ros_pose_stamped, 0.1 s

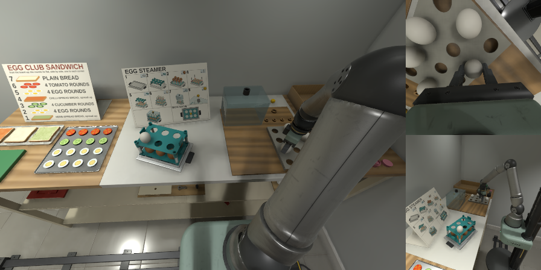R 413 -251 52, 0 -1 -100, -71 71 -1, 41. Base. Head -2 49. Camera 10 147 627, 65 -3 -76, -4 -100 0
pose: {position: {x: 0.4132, y: -0.2508, z: 0.0519}, orientation: {x: -0.381, y: 0.924, z: -0.004, w: 0.001}}
gripper: {position: 0.0412}
base: {forward: 0.0000, left: 0.0000, turn_left: 0.000}
head: {pan: -0.042, tilt: 0.860}

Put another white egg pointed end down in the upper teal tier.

pose: {position: {x: 0.4127, y: -0.2487, z: 0.0686}, orientation: {x: -0.381, y: 0.924, z: -0.003, w: 0.001}}
gripper: {position: 0.0379}
head: {pan: -0.044, tilt: 0.860}
